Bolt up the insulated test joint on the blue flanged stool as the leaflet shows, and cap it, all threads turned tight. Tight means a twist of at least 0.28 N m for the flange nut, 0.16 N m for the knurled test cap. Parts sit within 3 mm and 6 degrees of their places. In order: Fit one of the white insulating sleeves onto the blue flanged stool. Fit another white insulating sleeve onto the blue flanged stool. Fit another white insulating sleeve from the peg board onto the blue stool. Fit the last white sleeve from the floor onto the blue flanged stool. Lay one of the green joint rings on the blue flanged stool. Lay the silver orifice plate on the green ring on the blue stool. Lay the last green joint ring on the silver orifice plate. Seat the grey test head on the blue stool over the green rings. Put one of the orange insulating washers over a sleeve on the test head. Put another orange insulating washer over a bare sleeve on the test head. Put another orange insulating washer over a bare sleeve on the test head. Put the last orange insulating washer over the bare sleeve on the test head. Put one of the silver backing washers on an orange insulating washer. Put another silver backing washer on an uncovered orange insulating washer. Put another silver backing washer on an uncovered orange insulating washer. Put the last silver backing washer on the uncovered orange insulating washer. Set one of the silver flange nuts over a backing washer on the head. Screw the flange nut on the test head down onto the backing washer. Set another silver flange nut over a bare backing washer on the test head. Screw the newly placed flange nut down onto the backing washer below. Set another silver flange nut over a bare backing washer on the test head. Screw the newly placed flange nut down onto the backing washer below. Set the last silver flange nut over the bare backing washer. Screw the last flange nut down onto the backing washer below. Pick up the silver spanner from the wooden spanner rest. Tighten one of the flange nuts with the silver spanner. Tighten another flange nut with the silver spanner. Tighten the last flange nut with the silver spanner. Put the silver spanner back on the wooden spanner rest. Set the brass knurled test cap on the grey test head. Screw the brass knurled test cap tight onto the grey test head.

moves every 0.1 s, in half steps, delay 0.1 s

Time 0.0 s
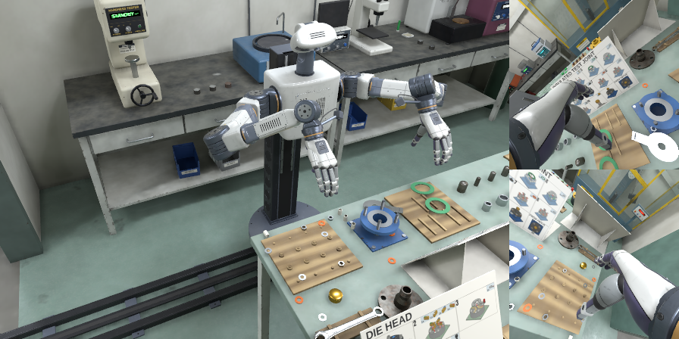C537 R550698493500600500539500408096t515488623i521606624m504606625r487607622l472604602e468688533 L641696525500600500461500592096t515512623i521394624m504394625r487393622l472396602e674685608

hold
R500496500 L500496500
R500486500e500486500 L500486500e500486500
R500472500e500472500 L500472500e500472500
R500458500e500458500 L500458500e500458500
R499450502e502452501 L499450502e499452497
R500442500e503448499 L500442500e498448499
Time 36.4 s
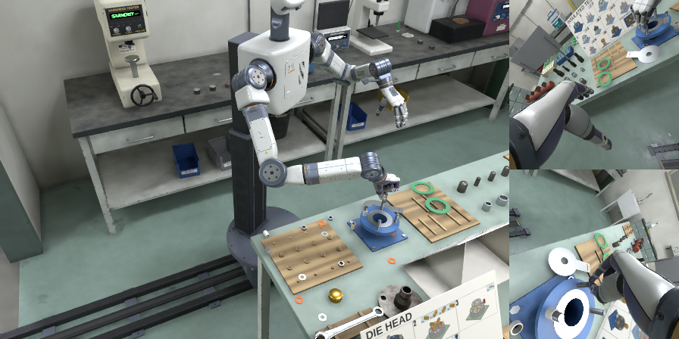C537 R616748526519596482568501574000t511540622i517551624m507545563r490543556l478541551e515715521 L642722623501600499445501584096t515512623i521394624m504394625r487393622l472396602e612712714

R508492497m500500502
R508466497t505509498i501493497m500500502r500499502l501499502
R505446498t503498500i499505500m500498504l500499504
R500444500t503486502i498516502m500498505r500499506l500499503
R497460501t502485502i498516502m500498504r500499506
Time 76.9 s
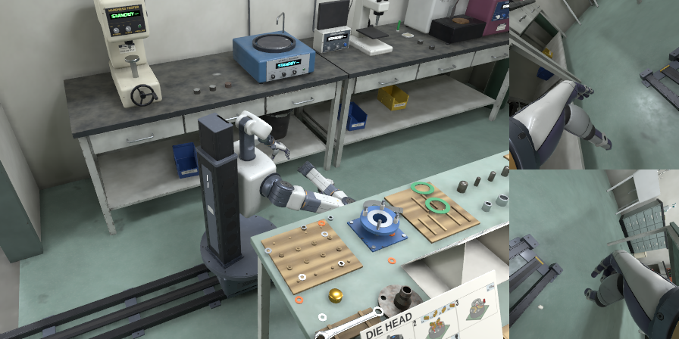C537 R596868662518593467587500549014t515526624i515567625m506543574r490541566l479539559e606830593 L537863742500600500408500462096t515512623i521394624m504394625r487393622l472396602e442855737

R500544500e500546500 L500544500e500546500
R500546500e500546500 L500546500e500546500
R500546500e500546500 L500546500e500546500
R500540500e502542501 L500540500e503544504
R500528500e503536504 L500528500e506538505
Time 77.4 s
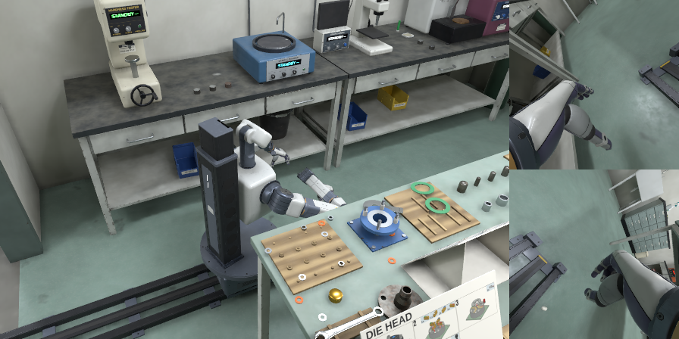C537 R596878662518593467587500549014t515526624i515567625m506543574r490541566l479539559e606839593 L537873742500600500408500462096t515512623i521394624m504394625r487393622l472396602e442864737

R500516500 L500516500
L500506500
hold
hold
hold
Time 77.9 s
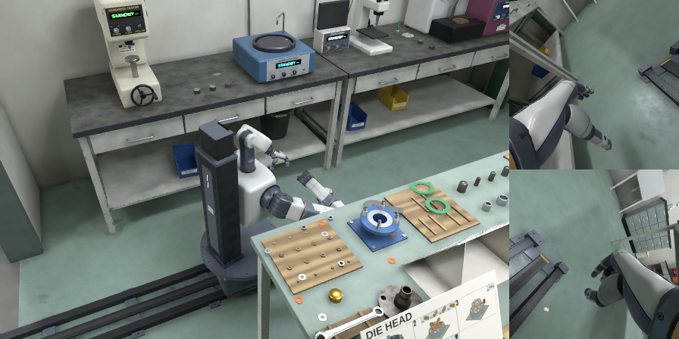C537 R596882662518593467587500549014t515526624i515567625m506543574r490541566l479539559e606843593 L537877742500600500408500462096t515512623i521394624m504394625r487393622l472396602e442869738

R500500500
R500502500
R500510496
R501524489498500499500
R501550479498502499500
R502576468496502498500
R503598457496502498500
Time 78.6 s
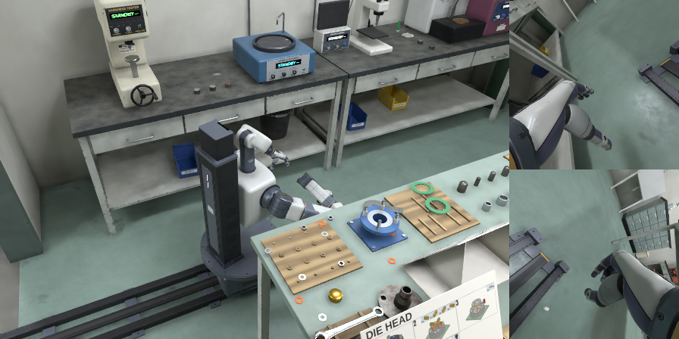C537 R597888660518592466588500548014t515526624i515567625m506543574r490541566l479539559e605847589 L537877742500600500408500462096t515512623i521394624m504394625r487393622l472396602e442869738

R503606453495502497500e487530458
R503610453495504497500e485530462
R505610453495504496500e483530465
R504612451495502496500e478534467
R504612451495502497500e479532470
